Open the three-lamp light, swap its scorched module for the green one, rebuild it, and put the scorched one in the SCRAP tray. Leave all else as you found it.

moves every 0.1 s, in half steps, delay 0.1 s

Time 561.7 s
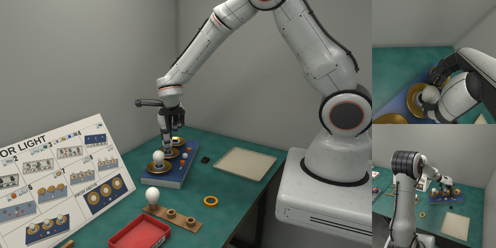C522 R478624513501600500480500598051t521531676i534603678m509602678r486557594l470556584e554487446

R504496495499458502500t500499500i500497500m500495500
Ri500497500m500495500
Ri500497500m500495500
Ri500497501m500499500
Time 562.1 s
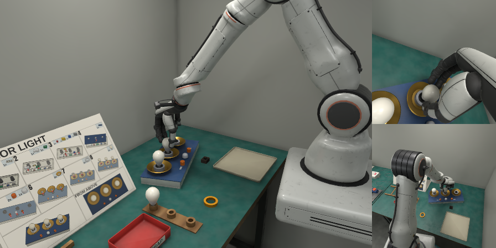C522 R478624512501600500446500584044t521532676i533598678m509595678r486557594l470556584e560485448

Ri500497500
Ri500496500
Ri500495500
Ri500496500
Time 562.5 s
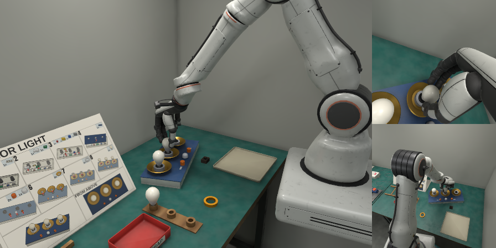C522 R478624512500600500446500584042t521531676i533594678m509595678r486557594l470556584e560485448

R502498496t500501500i501500500m500499499
Rt500506499i500499499m500497499r500500499
Rt501512498i499496498m500494498r500500496l501500497
Rt501517497i498492498m500491497l501501496
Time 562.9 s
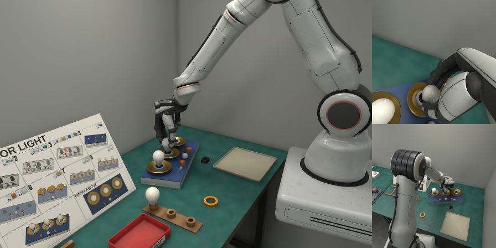C522 R478624512500600500446500584040t521533676i534593678m509595678r486557593l470556584e560484448

Rt501516497i499492498m500490497r500500496
R503498499500502500500t501514497i499492498r500500496l501501496
R502498501499534502500t501510498i499494499m500492498r500500496
R501498503499574502500r500501496l500501497
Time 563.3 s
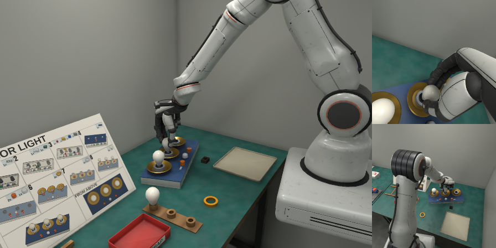C522 R478624512500600500447500585035t522537676i534592677m509594678r486557588l470557580e560484448

R502498501500596500500t500511498r500501496l500501497
R500500500501600498500t501514497i499494498m500492497r499501496l500501497
R501500498501600498500t501516496i499493498m500491496r499501496l500501497
R503500499499600497500t502517496i499493498l500501497
